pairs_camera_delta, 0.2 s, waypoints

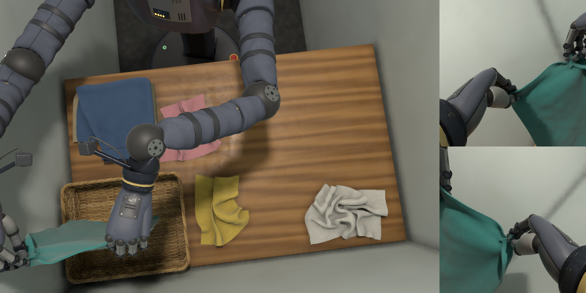R -398 219 640, 16 69 70, 19 68 -71, 0, tips 20 49 121, 24 61 127, 6 55 126, -12 50 122, -28 51 109. L -203 197 641, -25 68 69, 6 -70 71, 0, tips 16 -40 125, 22 -54 127, 4 -47 126, -13 -47 121, -28 -49 109. Base. Camera 1169, 0 -10 -100

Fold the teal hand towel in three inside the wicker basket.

R: position x=-1 y=+0 z=+0 rotation rx=+0.0 ry=-0.1 rz=+0.1 thumb thumb_x=+1 thumb_y=+31 thumb_z=-21 index index_x=-5 index_y=-31 index_z=-14 middle middle_x=+0 middle_y=-13 middle_z=-7 ring ring_x=-1 ring_y=+1 ring_z=+0 little little_x=+0 little_y=+0 little_z=+0 | L: position x=+2 y=+0 z=+0 rotation rx=+0.1 ry=-0.1 rz=+0.0 grip=+1 thumb thumb_x=+5 thumb_y=-47 thumb_z=-29 index index_x=-4 index_y=+29 index_z=-15 middle middle_x=+2 middle_y=+14 middle_z=-8 ring ring_x=+0 ring_y=+0 ring_z=+0 little little_x=+0 little_y=+0 little_z=+0
